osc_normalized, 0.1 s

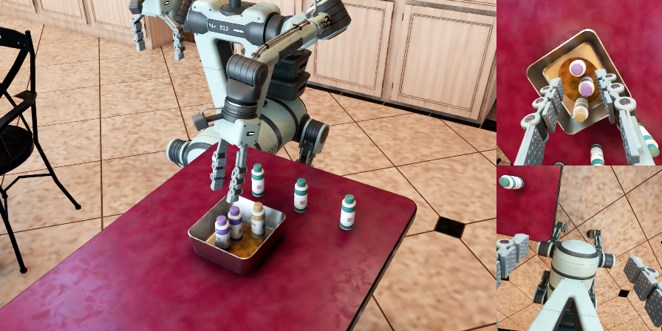R 479 45 1044, 0 0 -100, 0 -100 0, 116. L 713 403 910, 25 -9 -97, -34 -94 0, 44. Camera 1372 899 1519, -69 -46 -56, -54 84 -2

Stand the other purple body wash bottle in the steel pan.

[0.000, 0.000, 0.000, 0.000, 0.000, 0.000, -1.00, -0.088, 0.009, 0.054, 0.000, 0.000, 0.000, 0.25]
